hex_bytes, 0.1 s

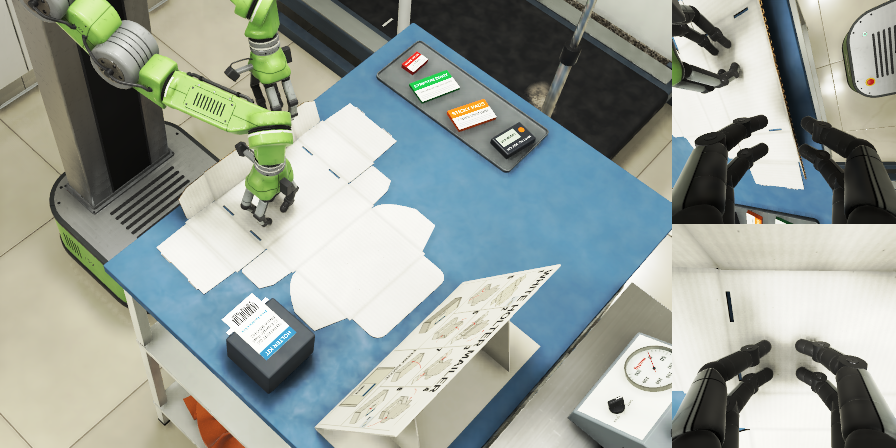R -29 1563 1020, 0 100 -1, 68 0 73, 26, tips 18 -21 147, 18 21 146, -18 22 147, -18 -21 147. L -22 1480 1203, 17 95 -28, -45 33 83, 36, tips 18 26 146, 18 -26 147, -18 -26 147, -18 26 146. Base. Camera 1581, 6 84 53, 100 -7 0

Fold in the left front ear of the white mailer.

800800800800800800A558008008008008008008008008008008008007F282F7E57BF839897B63800800800800800800800800800800800800800800800
